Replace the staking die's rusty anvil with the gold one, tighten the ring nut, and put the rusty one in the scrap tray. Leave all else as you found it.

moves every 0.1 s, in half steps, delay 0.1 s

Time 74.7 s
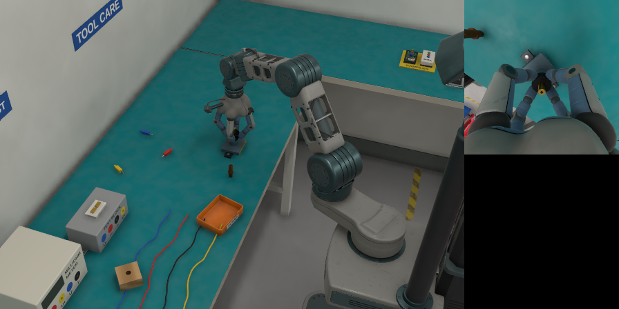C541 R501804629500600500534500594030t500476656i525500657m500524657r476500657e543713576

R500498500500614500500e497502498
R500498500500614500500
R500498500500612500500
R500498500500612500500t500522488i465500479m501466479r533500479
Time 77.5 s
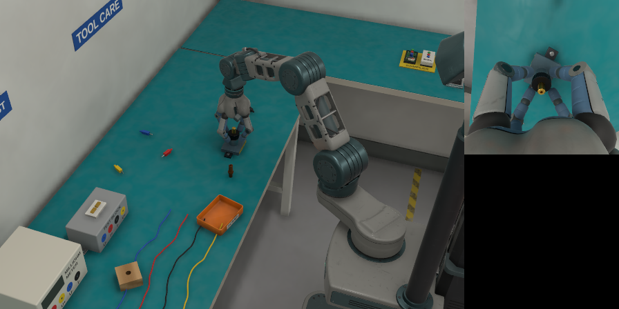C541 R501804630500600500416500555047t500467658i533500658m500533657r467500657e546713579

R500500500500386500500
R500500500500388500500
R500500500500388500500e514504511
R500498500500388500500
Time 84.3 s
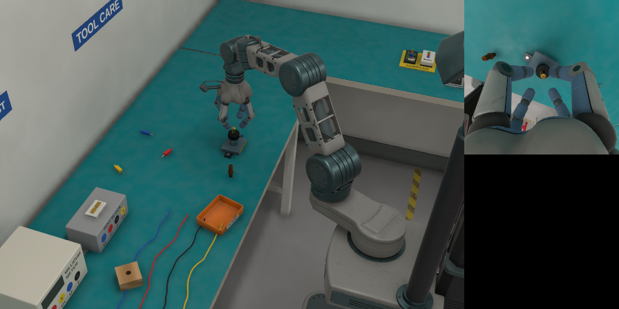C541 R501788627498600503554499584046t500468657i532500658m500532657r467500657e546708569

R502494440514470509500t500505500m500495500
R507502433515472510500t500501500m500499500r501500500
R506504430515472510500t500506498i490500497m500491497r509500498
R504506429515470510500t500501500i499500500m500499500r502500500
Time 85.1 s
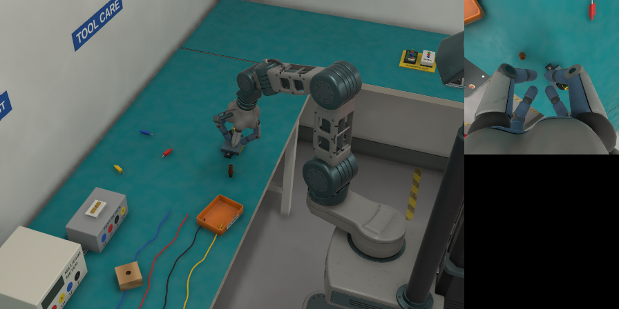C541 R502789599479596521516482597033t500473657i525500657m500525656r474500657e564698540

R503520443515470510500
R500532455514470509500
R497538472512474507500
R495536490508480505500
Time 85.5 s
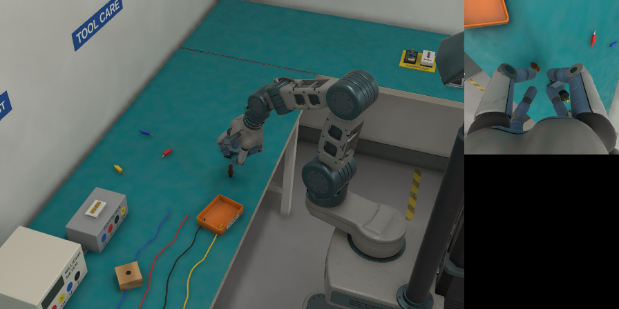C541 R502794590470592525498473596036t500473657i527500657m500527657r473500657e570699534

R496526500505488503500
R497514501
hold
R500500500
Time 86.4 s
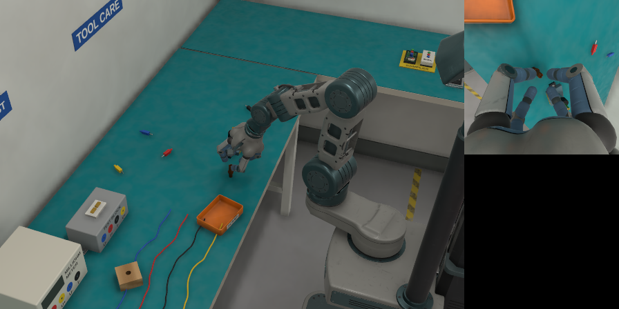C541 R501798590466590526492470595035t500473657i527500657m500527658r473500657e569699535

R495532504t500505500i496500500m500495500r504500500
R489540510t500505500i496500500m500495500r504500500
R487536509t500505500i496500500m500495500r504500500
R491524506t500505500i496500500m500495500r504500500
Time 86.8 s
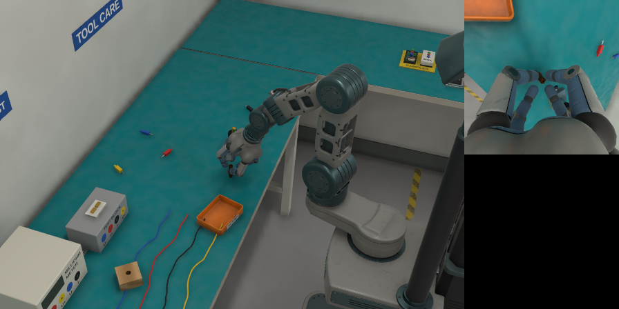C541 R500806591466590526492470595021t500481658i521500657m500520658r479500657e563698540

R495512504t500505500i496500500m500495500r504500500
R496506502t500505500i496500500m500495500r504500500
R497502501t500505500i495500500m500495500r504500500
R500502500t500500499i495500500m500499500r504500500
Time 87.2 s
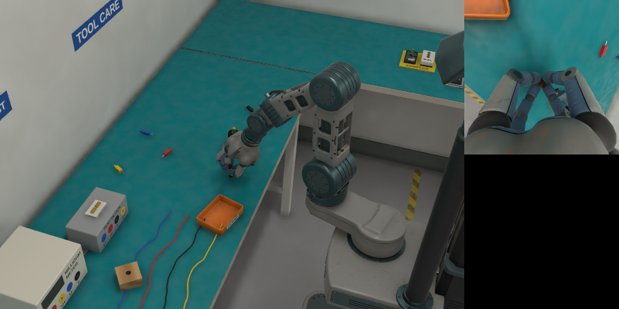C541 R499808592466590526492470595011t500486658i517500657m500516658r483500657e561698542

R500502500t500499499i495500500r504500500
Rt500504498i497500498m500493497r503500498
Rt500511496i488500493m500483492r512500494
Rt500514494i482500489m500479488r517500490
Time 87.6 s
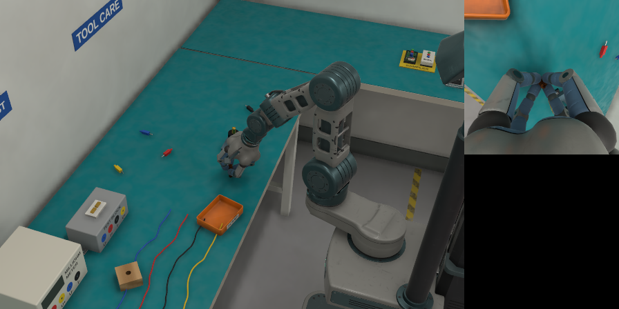C541 R499808592466590526492470595010t500486657i515500658m500516658r485500657e561698542

Rr517500490
R500492500m500479488r517500490
R499478497500498500500t500513493i483500490r517500490
R501456491500496500500
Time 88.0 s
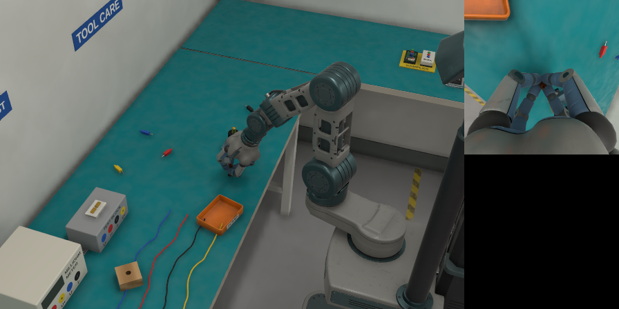C541 R499807592466590526492470595007t500488657i513500656m500514658r486500656e561698542

R502432482500492500500i482500490m500479488r518500490
R504420467500488500500t500514492i481500489m500477487r519500489e568506456
R506422449502480501500t500516491i479500487m500475485r522500487
R508434432502474501500t500517490i478500486m500474484r522500486
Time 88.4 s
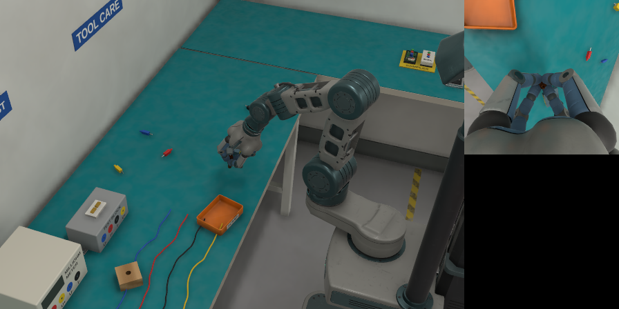C541 R499793586464590524485469594007t500488657i513500656m500514658r486500656e571699534

R508450415502468501500
R508468420500470500500
R506484438500478500500e544518487
R503492454500484500500e543510525
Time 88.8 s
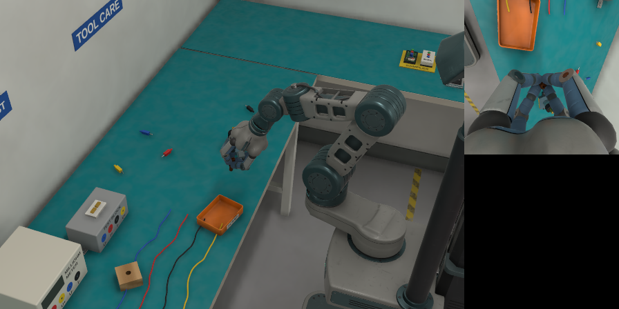C541 R501783570459589517467468589007t500488657i513500656m500514658r486500656e586703524

R504494460498484499500e552506564
R506492461500484500500e548504570
R505496454500484500500e541502573
R505498444500482500500e531500579
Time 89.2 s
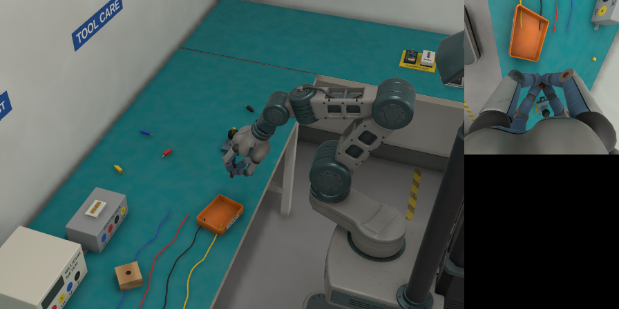C541 R501782560457589512456467584007t500488657i513500656m500514658r486500656e598705537

R506500442499482502500i479500487e521500575
R505502451499484502500e510498559
R504504460500488500500e500496540
R502502475500492500500e497496524
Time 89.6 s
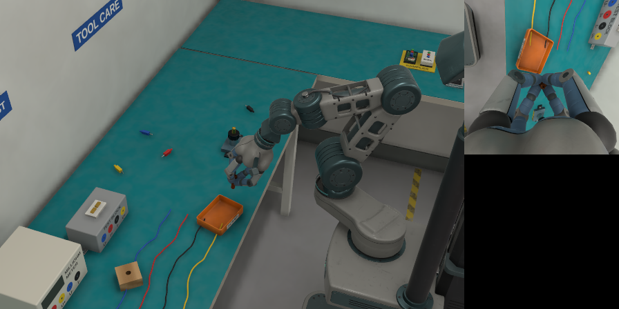C541 R502783550455589508448467578007t500488657i513500656m500514658r486500656e601705550

Re496496514
R499500497
hold
hold
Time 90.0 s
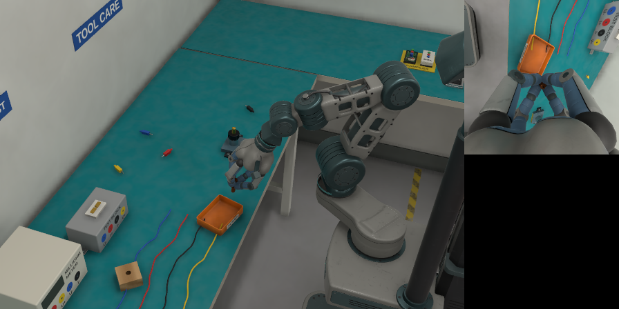C541 R502783548455589507446467578007t500488657i513500656m500514658r486500656e600704552

R489514498497500501500
R478530498496500502500e465478499
R463552495493498503500t500517490i480501488r522501487e437468503
R451566495491496506500e413470502
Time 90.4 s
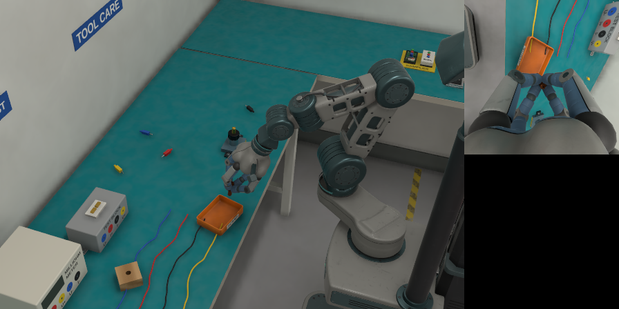C541 R498789548454589504446468578007t500488657i513500656m500514658r486500656e593701552

R451580495492498505500e401482499
R458582495493498503500e403496500
R472566496e426506501
R484546499t500513492i485501491m500479488r517501490e454508502
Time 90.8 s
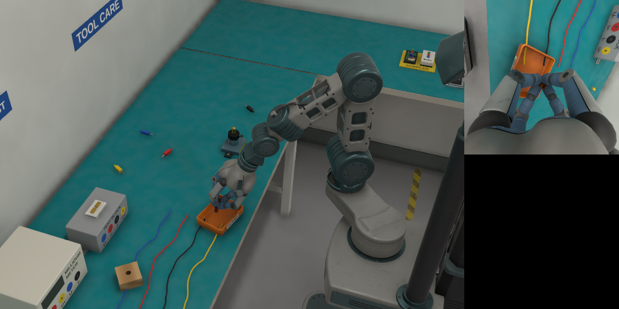C541 R489804547453588500446471579007t500488657i513500656m500514658r486500656e573699552

R494524498t500505497i495500497m500493496r506500497e477506502
R498510499t500499500i501500500m500501500r499500500e492504502
R502504501t500497500i503500500m500503500r497500500
Rt500495500i505500500m500505500r495500500
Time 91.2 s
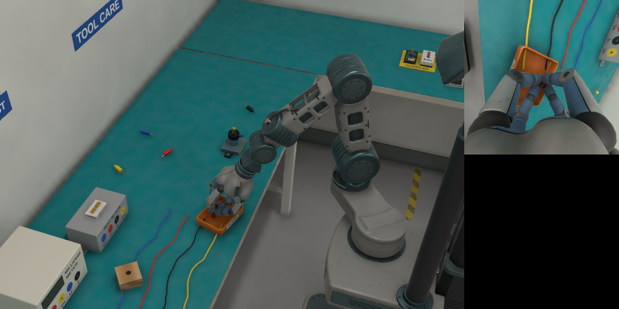C541 R488807547452588500446470579010t500487657i515500657m500516658r485500657e571700552

Rt500481500i518500500m500516499r482500500
Rt500475500i524500500m500523499r476500500
Rt500480501i519500501m500519500r481500501
Rm500510500
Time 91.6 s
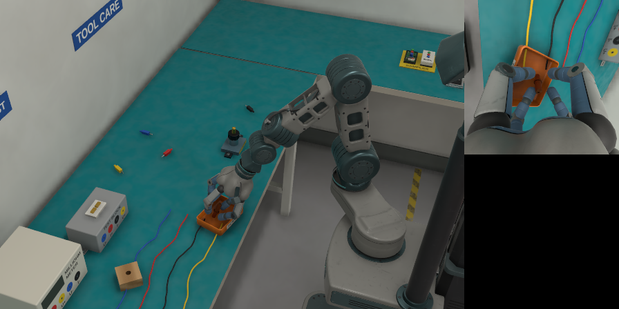C541 R488808547452588500446471579054t500463657i536500657m500536657r464500657e571700552

hold
hold
R503492499
R507480500
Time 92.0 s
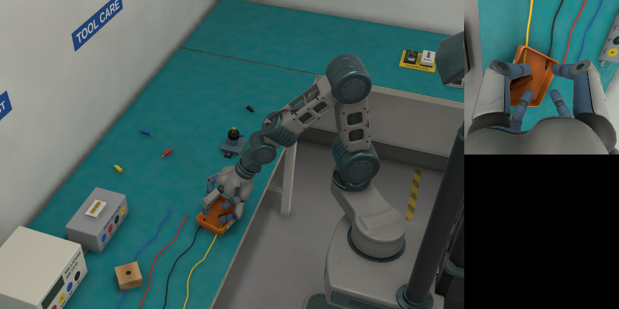C541 R488807547452588500446471579060t500460658i539500658m500539658r461500658e571700552

R513466501
R516456501
R519450500
R519448500i501500500m500501500
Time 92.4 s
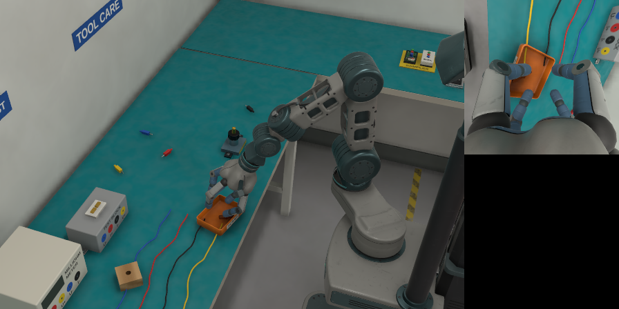C541 R491800547452588500446470579060t500460658i539500658m500539658r461500658e578699553

R522446499499500497500t500490500i510500500m500510500r490500500
R526440500498500496500
R531434500497500493500
R534430502498500492500
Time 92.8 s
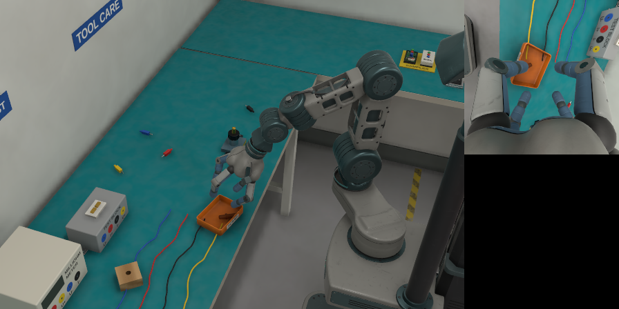C541 R497786547454589499445473579078t500451658i548500658m500548658r452500658e593699555

R528440501498500492500
R520458498497500493500i501500500e522498507
R512478500
R506492502
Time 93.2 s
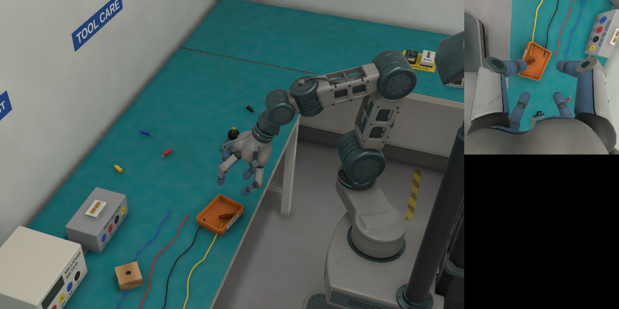C541 R502777547457590497444476580080t500451658i549500658m500549658r451500658e599699556

hold
hold
R500500500
hold
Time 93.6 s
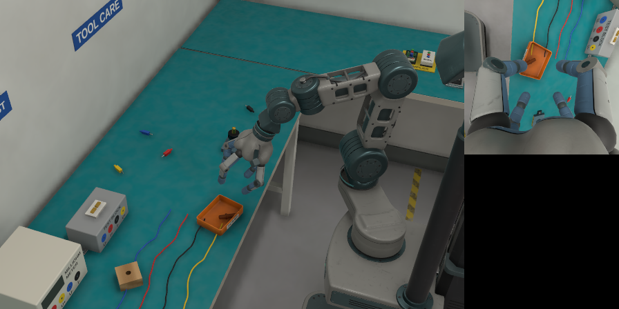C541 R502776547458591497444476580080t500451658i549500658m500549658r451500658e599699556

hold
hold
hold
hold
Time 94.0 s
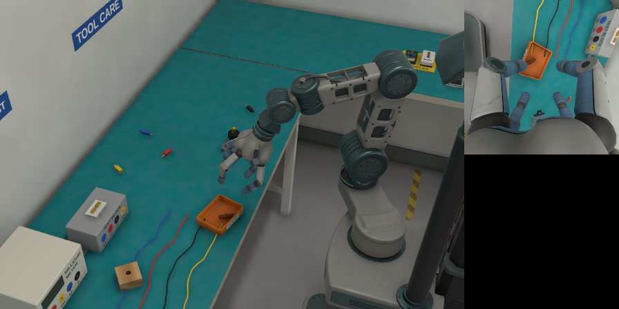C541 R502776547458591497444476580080t500451658i549500658m500549658r451500658e599699556

hold
hold
hold
hold
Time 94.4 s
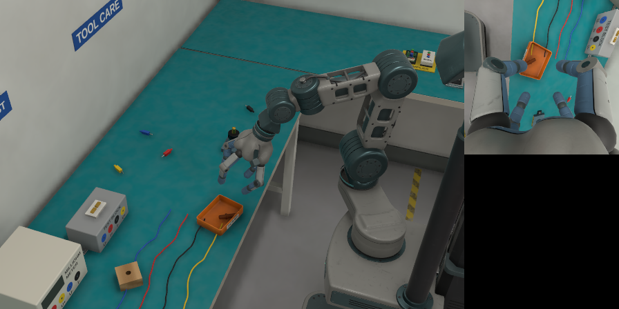C541 R502776547458591497444476580080t500451658i549500658m500549658r451500658e599699556

done
